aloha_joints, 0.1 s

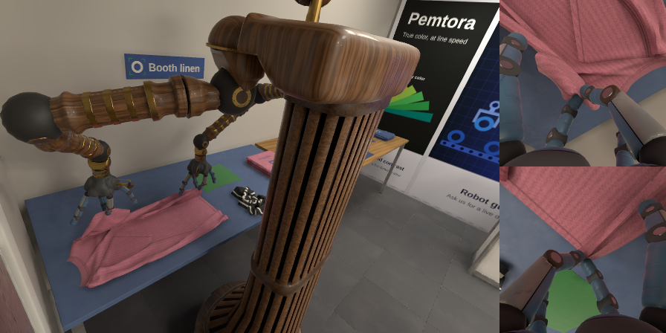R joints 21 74 -127 94 67 -55 86, 560 -34 880, 0 0 -100, 100 -2 0, 0, tips 0 -9 179, 116 0 177, 0 10 179, -115 0 177. L joints 71 83 -127 104 71 -56 41, 543 457 952, 0 0 -100, -100 1 0, 0, tips 0 7 179, 116 0 177, -1 -12 179, -123 0 175. Torso joints 577. Base. Camera -415 738 1703, 56 -69 -47, -72 -68 14
[1.236, 1.451, -2.216, 1.815, 1.244, -0.984, 0.714, 0.00, 0.000, 0.007, 0.179, 0.116, 0.000, 0.177, -0.001, -0.012, 0.179, -0.123, 0.000, 0.175, 0.372, 1.299, -2.222, 1.644, 1.177, -0.968, 1.507, 0.00, 0.000, -0.009, 0.179, 0.116, 0.000, 0.177, 0.000, 0.010, 0.179, -0.115, 0.000, 0.177, 0.577, 0.000, 0.000, 0.000]

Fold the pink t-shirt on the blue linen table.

[1.279, 1.453, -2.250, 1.873, 1.195, -0.972, 0.739, 0.00, 0.000, -0.026, 0.153, 0.116, 0.000, 0.177, 0.000, 0.033, 0.140, -0.129, 0.000, 0.170, 0.376, 1.296, -2.229, 1.668, 1.157, -0.972, 1.533, 0.00, 0.000, 0.023, 0.154, 0.116, 0.000, 0.177, 0.000, -0.036, 0.140, -0.116, 0.000, 0.177, 0.577, 0.000, 0.000, 0.000]
